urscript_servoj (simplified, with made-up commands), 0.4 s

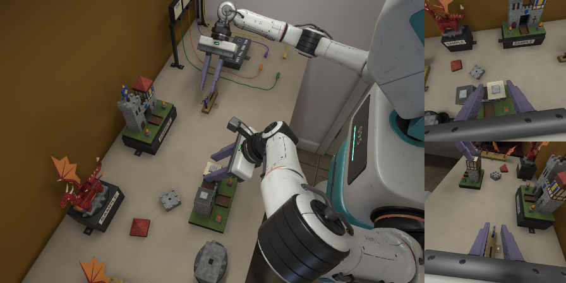R joints 67 38 -43 55 -78 94 -76, 591 -225 951, 3 72 -70, 100 -4 0, 29. L joints 134 19 -126 125 -103 61 108, 468 86 983, 58 3 -81, 2 -100 -2, 58. Torso joints 336. Base. Camera 349 446 1715, 17 -51 -84, -95 -31 0
right: servoj([1.1654, 0.6594, -0.7565, 0.9515, -1.3699, 1.6379, -1.3199])
right: rq_move(197)
left: servoj([2.3304, 0.3340, -2.1907, 2.1888, -1.8022, 1.0585, 1.8821])
left: rq_move(139)
set_torso([0.336])
set_base([0.000, 0.000, 0.0000])

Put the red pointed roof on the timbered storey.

right: servoj([1.1627, 0.6608, -0.7563, 0.9553, -1.3699, 1.6359, -1.3192])
left: servoj([2.2350, 0.3204, -2.2391, 1.9309, -1.7781, 0.9962, 1.7104])
left: rq_move(107)
